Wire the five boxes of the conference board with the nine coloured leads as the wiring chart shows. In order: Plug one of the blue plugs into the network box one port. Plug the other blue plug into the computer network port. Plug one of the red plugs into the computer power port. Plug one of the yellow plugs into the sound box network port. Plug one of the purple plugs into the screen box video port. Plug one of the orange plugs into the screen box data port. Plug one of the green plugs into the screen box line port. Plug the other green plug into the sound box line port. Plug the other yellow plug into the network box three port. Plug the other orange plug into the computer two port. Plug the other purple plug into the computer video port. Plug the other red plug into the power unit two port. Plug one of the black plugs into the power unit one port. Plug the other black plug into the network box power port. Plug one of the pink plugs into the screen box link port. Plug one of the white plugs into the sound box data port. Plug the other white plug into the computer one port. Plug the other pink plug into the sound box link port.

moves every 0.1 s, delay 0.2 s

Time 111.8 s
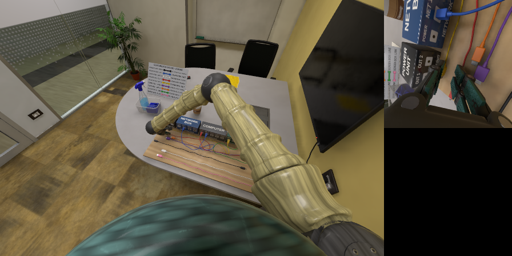C549 R452705426521582554471558424026e522577369

R506503511476500510503e534521503
R507504511477500509500e526528501
R505502510480500508500
R503502506485500506500
R503501504491500504500
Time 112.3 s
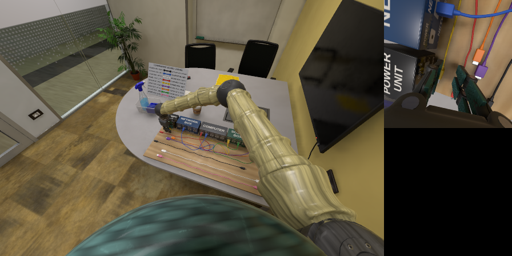C549 R454706431506599513464514408032e538585372

R502501502495500503500
R501500501497500502500
hold
hold
hold
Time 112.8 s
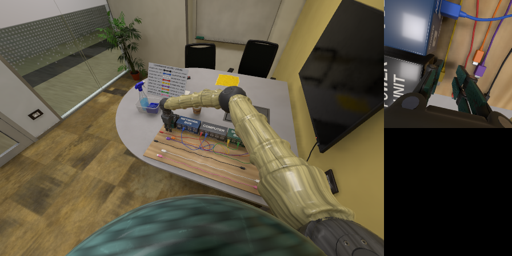C549 R455706432499600500464499407032e541592371

Re496496501
R499500500e489485501
Re484478501
Re481477501
Re482479500
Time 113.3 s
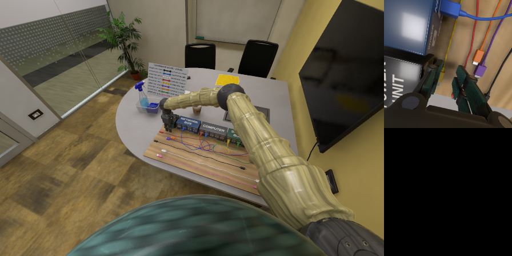C549 R455707432499600500464499407032e539589371

R500499500e482481499
Re480481498
R499498500
Re478482497
Re477480496
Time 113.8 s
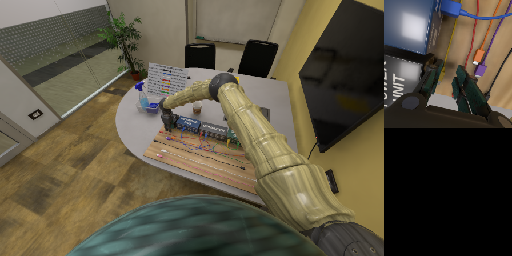C549 R455707432499600500464499407032e529578371

hold
hold
hold
hold
hold
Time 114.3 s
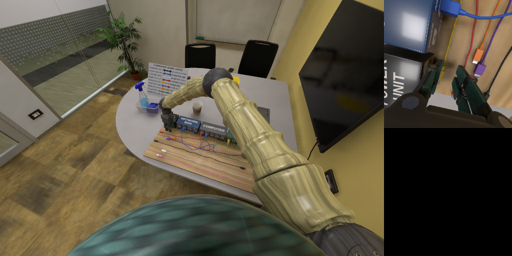C549 R455706432499600500464499407032e523572370

R499500501501500499490
R499501503503501498500
R499502505505502498500
R499502505506502498500
R498502504506503497500
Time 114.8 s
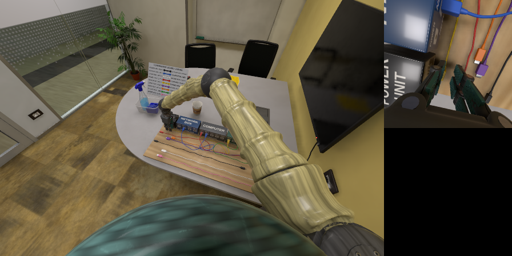C549 R455707433501600503463503407022e521572369

R499502503
R500503502
R500505501
R500505500
R500504500
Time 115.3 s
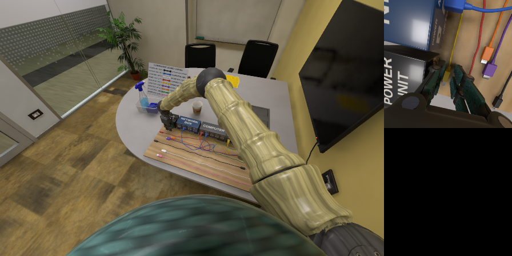C549 R455709435504600509460510409022e516571368

R500504500
R500505500
R500505500
R500504500
R500504500
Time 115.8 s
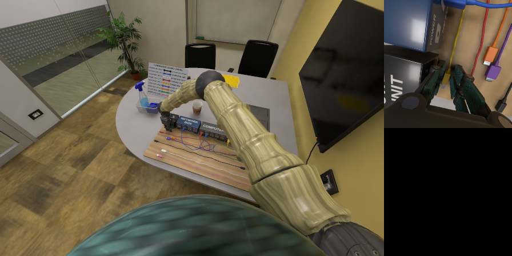C549 R455711436504600509460510409022e516574368

R500500500500500500478
hold
hold
hold
hold
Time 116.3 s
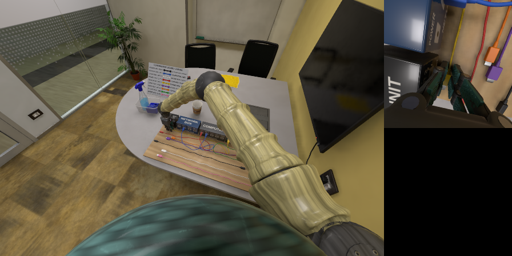C549 R455712435504600509460510409012e516574368

hold
R499499498499500501500
R499498495497500502500
R500499493495500502500
R500500491493500503500
R500502494
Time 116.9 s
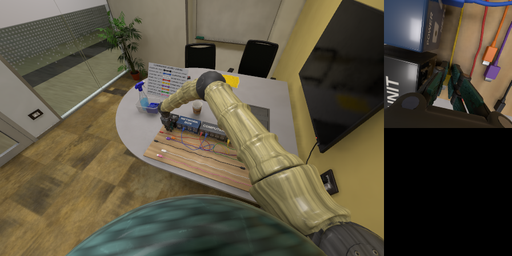C549 R455711435503600507460507409012e517574368

R500502498498500501510
hold
hold
R500500500
hold
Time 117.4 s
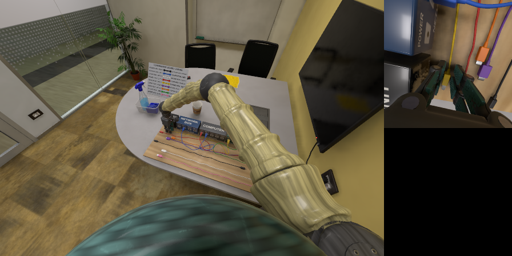C549 R454712432500600500460500408021e520577369

R500495500
R500490500
R500488501
R501491502
R502495504
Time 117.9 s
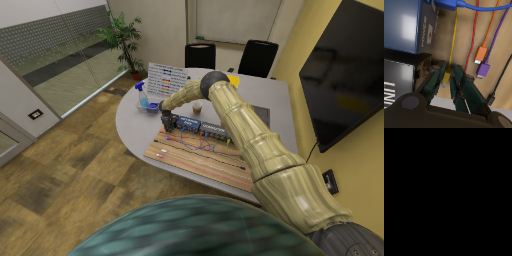C549 R455709432500600500460500408022e520575369

R502499505
hold
hold
hold
hold
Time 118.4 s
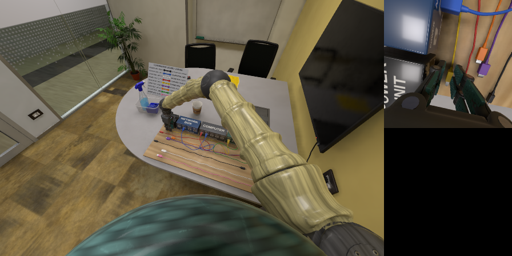C549 R455708434500600500460500408022e521574369

R501501501
hold
R500501501
R500501500
R500502499
hold
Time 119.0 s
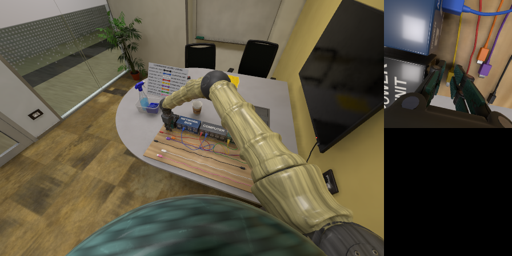C549 R455708434500600500460500408022e521574369

R500500500
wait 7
R499500498
R498500496
R498501496
R498501496
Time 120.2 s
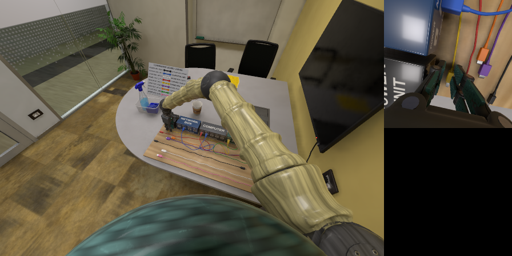C549 R455708434500600500460500408022e521574369

R498502496
R498502496
R498502497
R498502497
R498503497
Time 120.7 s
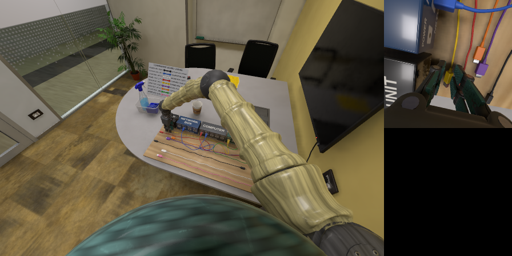C549 R454709432500600500460500408022e520573369

R499502496
R499501496
R499500497
hold
hold
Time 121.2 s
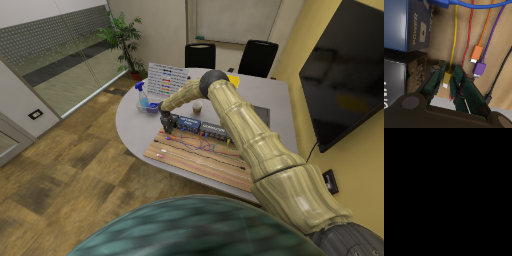C549 R454710430500600500460500408022e519573369

hold
hold
hold
R500500500500498500500
R500501499500493500500
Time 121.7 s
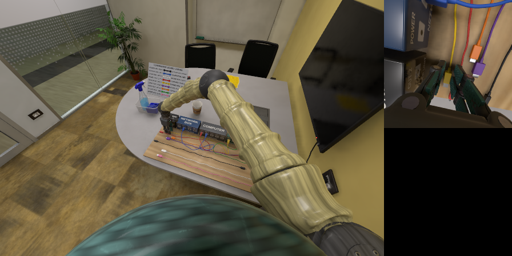C549 R453710430500600500460500408022e519573369

R500502498500491500500
R499502499
R499503500
R500503500
R500503499
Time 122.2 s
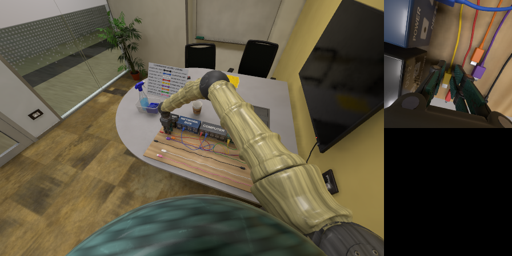C549 R453711429500600500469500405022e520574369

R500503500
R500503500500500500478
R500500500
hold
hold
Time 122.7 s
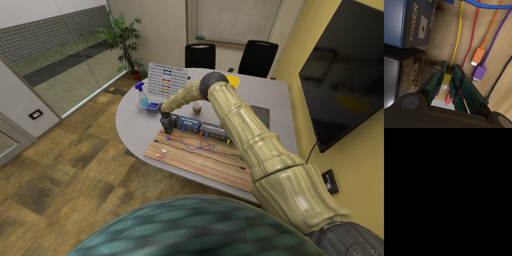C549 R453712429500600500468500405014e520575369

hold
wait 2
R503484499
R508469497500502500500
R518463494500511500500
R526468490499521500500
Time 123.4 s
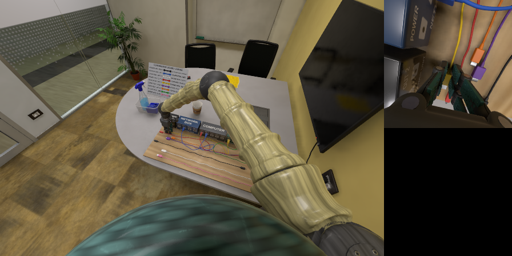C549 R454710429500600500469500405014e520572369

R529478490499526500500
R529490489499528499500e511473498
R528497489499528499500
R526499490500528500500
R526499490500528500500
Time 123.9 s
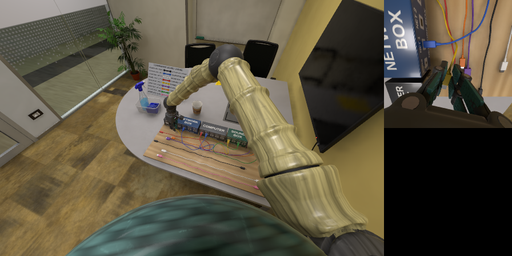C549 R467696424500600500435500424014e527551369

R527499489499528500500
R527499490499528500500
R527499490500528500500
R526499489500528499500
R526500489500528499500
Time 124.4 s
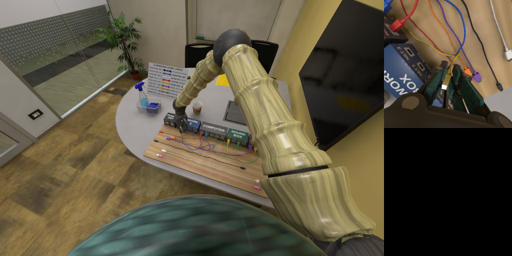C549 R482696418499600500405499468014e529541367

R526501490500527500500e502490498
R526504492499526500500e504494499
R523510497499522500500e502502501
R516516500500515499500e501510503
R509515503500508499500e500513504
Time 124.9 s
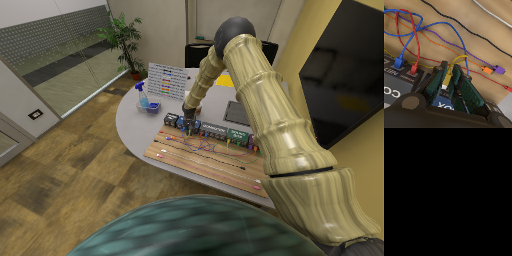C549 R495696413500600500401500516014e529534365

R504512503
R501507502
R501503502
R500501501
hold
